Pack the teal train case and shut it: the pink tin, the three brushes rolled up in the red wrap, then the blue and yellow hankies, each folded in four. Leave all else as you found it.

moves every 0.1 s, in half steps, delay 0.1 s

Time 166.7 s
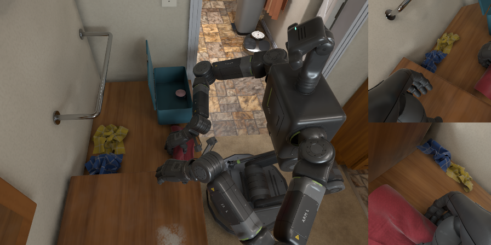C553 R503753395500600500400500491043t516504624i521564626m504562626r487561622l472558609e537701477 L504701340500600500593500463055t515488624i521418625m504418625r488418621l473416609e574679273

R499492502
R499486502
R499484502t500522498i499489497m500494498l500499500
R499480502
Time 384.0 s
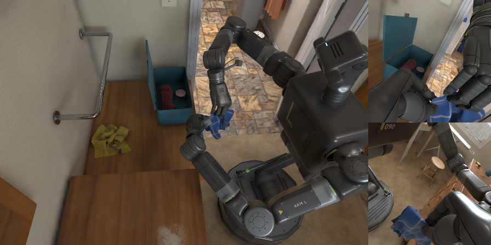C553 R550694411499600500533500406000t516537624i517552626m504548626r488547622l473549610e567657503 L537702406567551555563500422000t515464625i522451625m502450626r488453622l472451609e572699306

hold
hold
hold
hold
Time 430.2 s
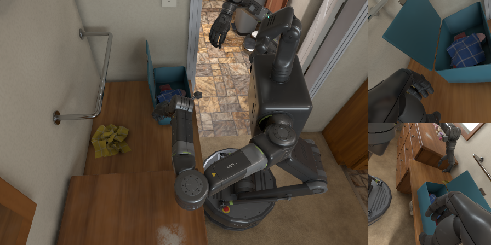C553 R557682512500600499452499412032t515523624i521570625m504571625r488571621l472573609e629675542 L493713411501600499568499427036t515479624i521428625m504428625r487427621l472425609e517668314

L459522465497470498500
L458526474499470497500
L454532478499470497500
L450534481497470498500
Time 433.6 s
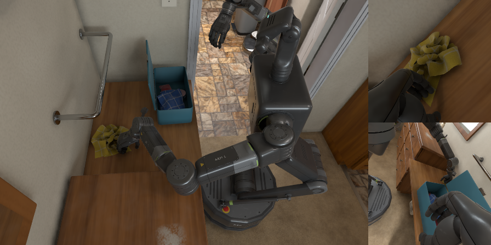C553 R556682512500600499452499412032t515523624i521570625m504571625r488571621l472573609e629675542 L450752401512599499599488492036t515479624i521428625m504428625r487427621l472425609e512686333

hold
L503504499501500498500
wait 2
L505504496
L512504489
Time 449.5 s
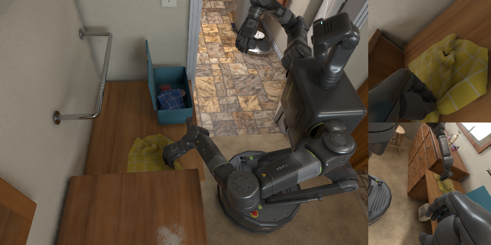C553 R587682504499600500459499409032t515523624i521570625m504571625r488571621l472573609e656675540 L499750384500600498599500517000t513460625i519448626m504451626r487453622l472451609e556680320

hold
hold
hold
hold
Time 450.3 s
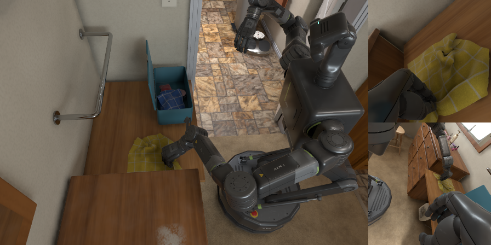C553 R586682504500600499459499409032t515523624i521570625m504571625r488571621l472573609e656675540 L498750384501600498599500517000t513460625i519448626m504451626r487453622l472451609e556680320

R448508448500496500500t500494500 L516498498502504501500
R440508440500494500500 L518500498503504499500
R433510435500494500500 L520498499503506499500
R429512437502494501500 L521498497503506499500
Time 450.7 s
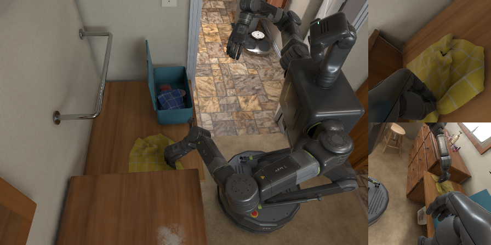C553 R575684493500600499463500407044t515517624i521576625m504577625r488577621l472579609e646670543 L501750384500600499599500513000t513460625i519448626m504451626r487453622l472451609e557680318

R428512446502492501500 L523498499502506501500
R428512453502492501500 L522498500502508501500
R427512462500492500500 L522498500500508500500
R428512468500490500500 L522498500500506500500
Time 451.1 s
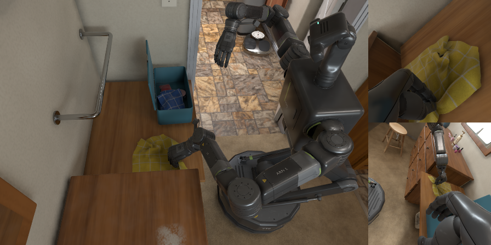C553 R559687483501600501468501405044t515517624i521576625m504577625r488577621l472579609e628664545 L505750384500600500600500508000t513460625i519448626m504450626r487453622l472451609e558681315

R427514472502488501500 L522498500500506500500
R425514475503486502500e419480484 L523498499501508498500
R424514477503486502500 L523498499500508500500
R423514479504484501500 L523498499500508500500
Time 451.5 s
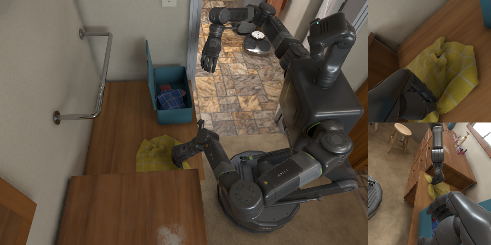C553 R543691478501600502477502403044t515517624i521576625m504577625r488577621l472579609e610660542 L510750384500600500600500503000t513460625i519448626m504450626r487453622l472451609e559681313

R425518483504484501500 L523498501500508500500e503494492
R424518487504484501500 L522498500500508500500e503492492
R422522493506484502500 L524498500500506500500
R419522498506482502500 L524498500500506500500
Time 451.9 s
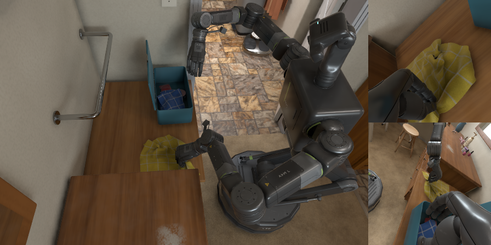C553 R527695475501600505488505401044t515517624i521576625m504577625r488577621l472579609e593658536 L514750385500600500600500498000t513460625i519448626m504450626r487453622l472451609e560680311

R419526505507482500500 L524498500500506500500
R421528509509482501500e428500446 L523498499500506500500
R429532512509482501500e435502446 L524498500501508498500
R437534515506484502500e447504450 L524498500
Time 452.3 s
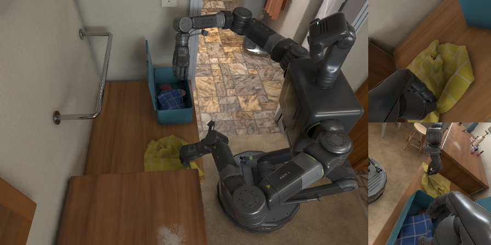C553 R510701476501599510501510401044t515517624i521576625m504577625r488577621l472579609e578658526 L519750385500600500600500494000t513460625i519448626m504450626r487453622l472451609e561680309

R448544516506484502500 L524498500500506500500
R457550517503486502500 L524498500500506500500
R468552515503488502500 L522500500500506500500
R477546513503490502500 L517498500500504500500
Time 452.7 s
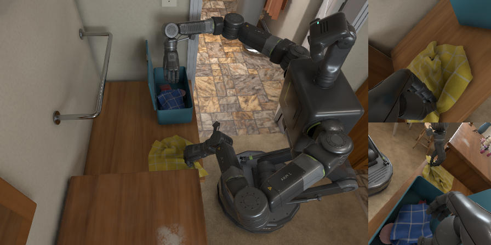C553 R499711480499599513512513401044t515517624i521576625m504577625r488577621l472579609e568661516 L524750385500600500599500489000t513460625i519448626m504450626r487453622l472451609e563680307

R488526507 L512498501
hold
hold
hold
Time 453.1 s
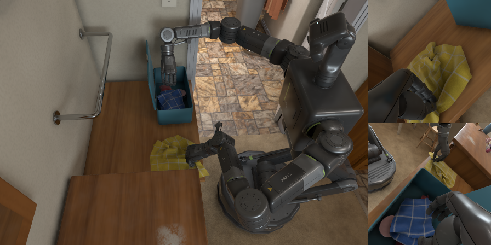C553 R496716482498599514515514402044t515517624i521576625m504577625r488577621l472579609e565664512 L525750385500600500599500488000t513460625i519448626m504450626r487453622l472451609e563680306

hold
R491518499492494504500
R484538499485490512500
R479552498482488512500
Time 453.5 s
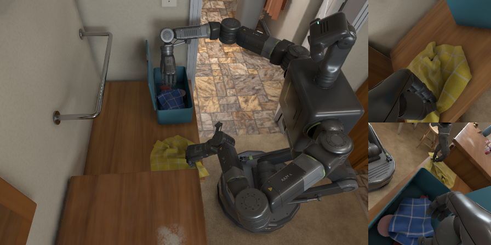C553 R495719481496599510517511402044t515517624i521576625m504577625r488577621l472579609e565665512 L525750385500600500599500488000t513460625i519448626m504450626r487453622l472451609e563680306

R481552499485490512500
R488552497491494506500
R494546498
R499542497
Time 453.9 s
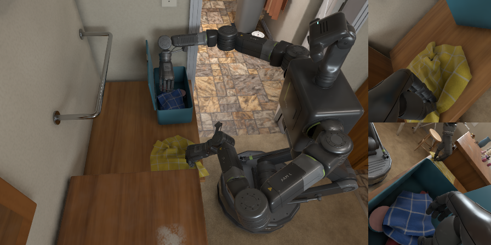C553 R491730481489599501523503403044t515517624i521576625m504577625r488577621l472579609e563672509 L525750385500600500599500488000t513460625i519448626m504450626r487453622l472451609e563680306

R500540500e493514488
R500534500
R498524499
hold
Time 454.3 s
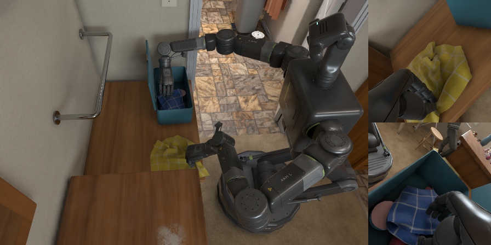C553 R490738481489599501523503403044t515517624i521576625m504577625r488577621l472579609e562676507 L525750385500600500599500488000t513460625i519448626m504450626r487453622l472451609e563681306

R503502499
hold
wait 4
R504496498
hold
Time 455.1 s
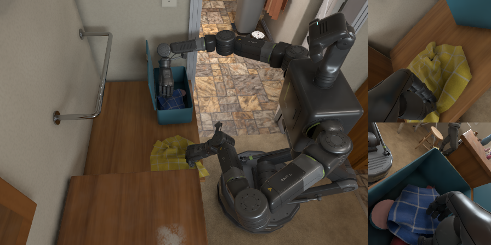C553 R490739481489599501522503403044t515517624i521576625m504577625r488577621l472579609e562677506 L525750385500600500599500488000t513460625i519448626m504450626r487453622l472451609e563680306

hold
hold
R503500499
R503504499498500499500
R501508498497500498500
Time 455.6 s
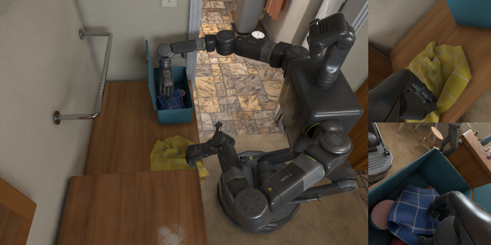C553 R491739481489599501522503403044t515517624i521576625m504577625r488577621l472579609e562677506 L525750385500600500599500488000t513460625i519448626m504450626r487453622l472451609e563680306

R501508498497500498500
R501510498
R503510499498500499500
R503510499497500498500
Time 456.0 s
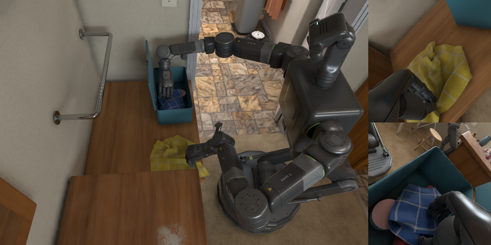C553 R490742481491600499522501403044t515517624i521576625m504577625r488577621l472579609e561679504 L525750385500600500599500488000t513460625i519448626m504450626r487453622l472451609e563680306

R503508499498500496500
R502508497
R502506497498500499500
R503504499498500499500
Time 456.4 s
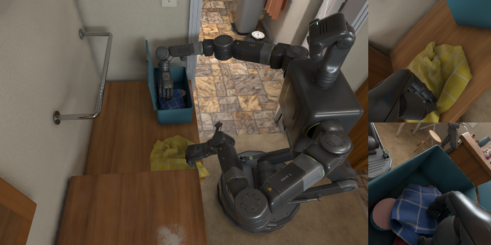C553 R491744481493600497523499403044t515517624i521576625m504577625r488577621l472579609e559680501 L525750385500600500599500488000t513460625i519448626m504450626r487453622l472451609e563680306

Ri500501500
hold
hold
hold
hold
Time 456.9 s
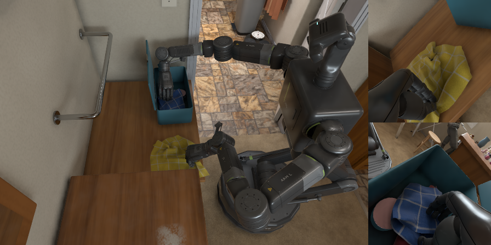C553 R491745481493600497523498403045t515517624i521577625m504577625r488577621l472579609e559681500 L525750385500600500599500488000t513460625i519448626m504450626r487453622l472451609e563680306

hold
hold
Ri499501501
hold
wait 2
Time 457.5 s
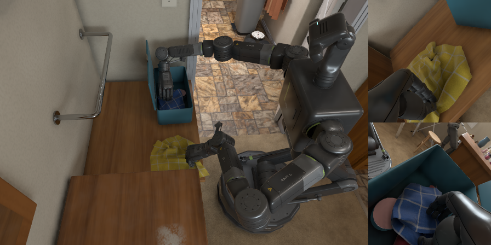C553 R491745481493600497523498403045t515517624i520577626m504577625r488577621l472579609e559681500 L525750385500600500599500488000t513460625i519448626m504450626r487453622l472451609e563680306

Rt500501500i501498500
Rt500505500i501493499m500495500r500495500l500495500
hold
Rt500505500i500493499
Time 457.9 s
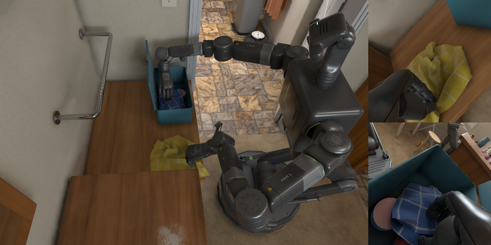C553 R491745481493600497523498403039t515519624i521573626m504574625r488575621l472577609e559681500 L525750385500600500599500488000t513460625i519448626m504450626r487453622l472451609e563680306

Rt500504500i500495500m500495500r500496500l501495500
Rt500504500r500496500l501495500
Rt500504500i500496500m500496500r500496500l500495500
Rt500505500i500495500m500495500r500496500l500495500
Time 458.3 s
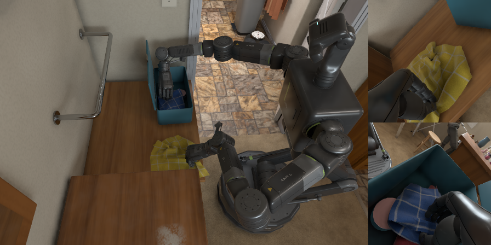C553 R491745481493600497523498403029t515524625i521568625m504569625r488569621l473571609e559681500 L525750385500600500599500488000t513460625i519448626m504450626r487453622l472451609e563680306

Rt500505500i500495500r500496500l500495500
Rt500505500i500495500m500495500r500496500l500495500
Rt500505500i500495500m500495500r500496500l500495500
Rt500505500i500495500m500495500r500496500l500495500
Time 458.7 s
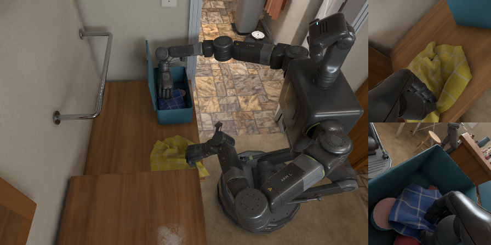C553 R491745481493600497523498403019t515529625i521562625m504563625r488565621l472565609e559681500 L525750385500600500599500488000t513460625i519448626m504450626r487453622l472451609e563680306

Rt500506500i500495500m500495500r500496500l500495500
Rt500506500i500494500m500495500r500496500l500495500
Rt500506499i500494499m500495500r500496500l500494500
Rt500507499i500493499m500495500r500496500l500494500
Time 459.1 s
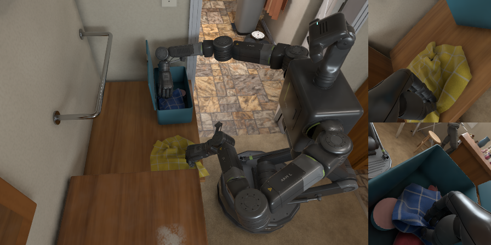C553 R491745481493600497523498403008t515534625i521557626m504557625r488560621l472559609e559681500 L525750385500600500599500488000t513460625i519448626m504450626r487453622l472451609e563680306

Rt500507499i500494499m500495500r500496500l500494500
Ri500495500m500495500r500496500l500494500
Rt501506500i500495499m500494500r500496500
Rt501502499i500494498m500494499r500496500l501497500
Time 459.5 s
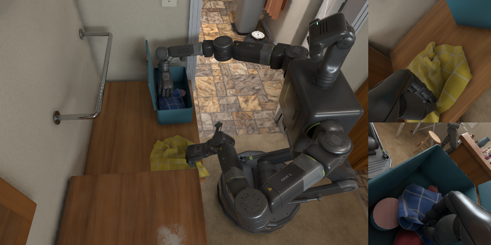C553 R491745481493600497523498403001t514536625i522553626m504552626r488555621l472551610e559681500 L525750385500600500599500488000t513460625i519448626m504450626r487453622l472451609e563680306

Rt501509497i499494498m500497498r500493500
Rt502517494i498491497m501495497
Rt503525491i498487495m501494496
Rt503526491
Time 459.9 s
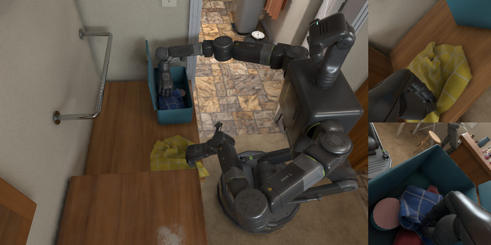C553 R491745481493600497523498403000t514536625i521551626m504551626r488548622l473549610e559681500 L525750385500600500599500488000t513460625i519448626m504450626r487453622l472451609e563680306

hold
hold
hold
Rt503525490m501492496
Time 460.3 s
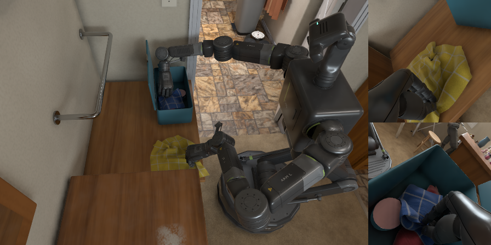C553 R491745481493600497523498403000t514537625i522551626m503552626r488547621l473549610e559681500 L525750385500600500599500488000t513460625i519448626m504450626r487453622l472451609e563680306

hold
hold
hold
hold
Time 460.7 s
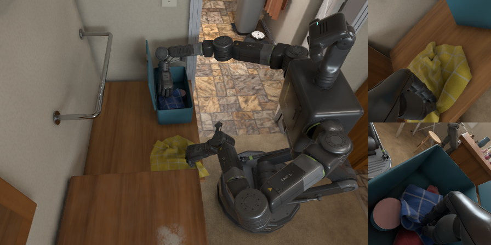C553 R491745481493600497523498403000t514537625i522551626m504552626r488547621l473549610e559681500 L525750385500600500599500488000t513460625i519448626m504450626r487453622l472451609e563680306

hold
hold
hold
hold
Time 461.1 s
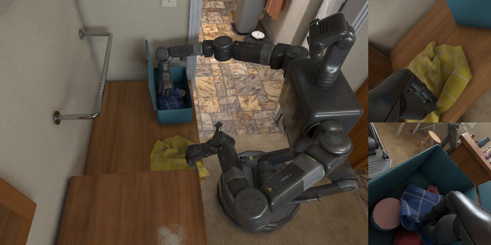C553 R491745481493600497523498403000t514537625i522551626m504552626r488547621l473549610e559681500 L525750385500600500599500488000t513460625i519448626m504450626r487453622l472451609e563680306

hold
hold
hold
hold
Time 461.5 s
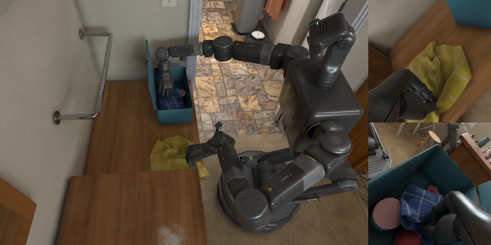C553 R491745481493600497523498403000t514537625i522551626m504552626r488547621l473549610e559681500 L525750385500600500599500488000t513460625i519448626m504450626r487453622l472451609e563680306

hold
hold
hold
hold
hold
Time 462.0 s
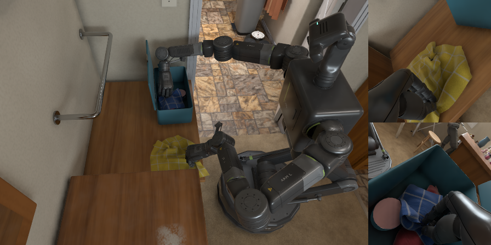C553 R491745481493600497523498403000t514537625i522551626m504552626r488547621l473549610e559681500 L525750385500600500599500488000t513460625i519448626m504450626r487453622l472451609e563680306

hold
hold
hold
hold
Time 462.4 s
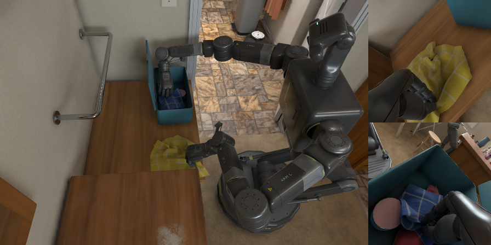C553 R491745481493600497523498403000t514537625i522551626m504552626r488547621l473549610e559681500 L525750385500600500599500488000t513460625i519448626m504450626r487453622l472451609e563680306

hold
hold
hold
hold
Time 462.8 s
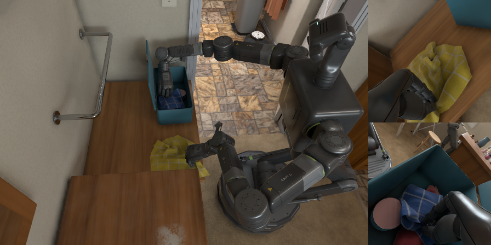C553 R491745481493600497523498403000t514537625i522551626m504552626r488547621l473549610e559681500 L525750385500600500599500488000t513460625i519448626m504450626r487453622l472451609e563680306

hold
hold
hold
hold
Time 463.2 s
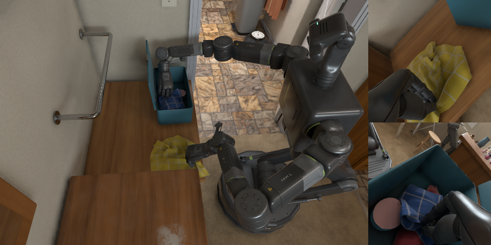C553 R491745481493600497523498403000t514537625i522551626m504552626r488547621l473549610e559681500 L525750385500600500599500488000t513460625i519448626m504450626r487453622l472451609e563680306

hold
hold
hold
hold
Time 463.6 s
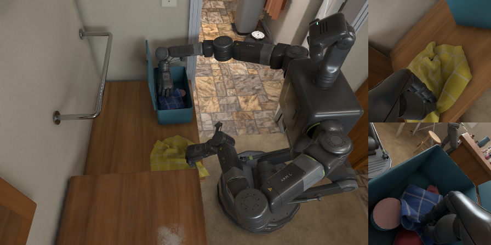C553 R491745481493600497523498403000t514537625i522551626m504552626r488547621l473549610e559681500 L525750385500600500599500488000t513460625i519448626m504450626r487453622l472451609e563680306

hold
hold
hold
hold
